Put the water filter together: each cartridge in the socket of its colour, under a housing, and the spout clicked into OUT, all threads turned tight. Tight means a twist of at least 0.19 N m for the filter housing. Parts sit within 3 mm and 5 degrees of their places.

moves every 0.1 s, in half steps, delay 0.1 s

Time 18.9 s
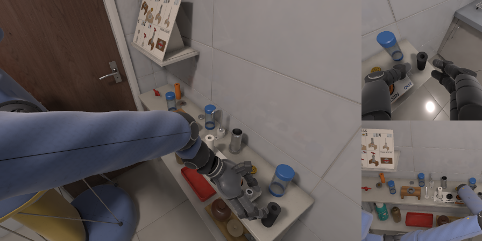C540 R544641317568572487481500402050t500463676i515536678m485535678e428513260

R500498500
R499498502
R499498502e508502502
hold
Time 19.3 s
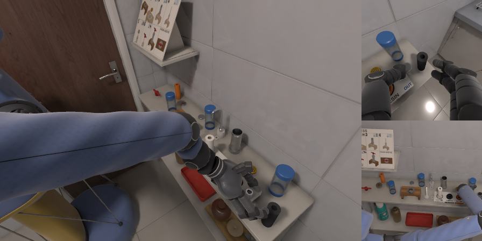C540 R545641317568572487481500402050t500463676i515536678m485535678e429513260

hold
hold
R515516497
R535536494500502500500
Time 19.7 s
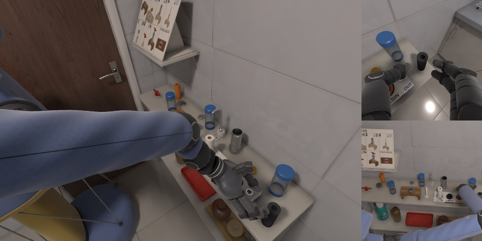C540 R545642317568572487481500402050t500463676i515536678m485535678e429513261

R543550492
R543546492
R534534491
R523522495
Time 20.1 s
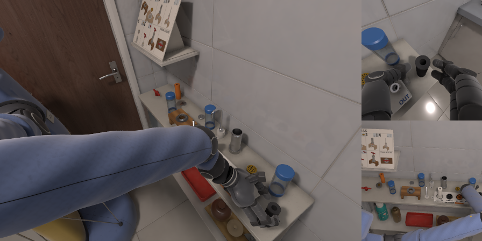C540 R555653315567573486480500402050t500463676i515536678m485535678e438522260

R510510499
hold
hold
hold
hold
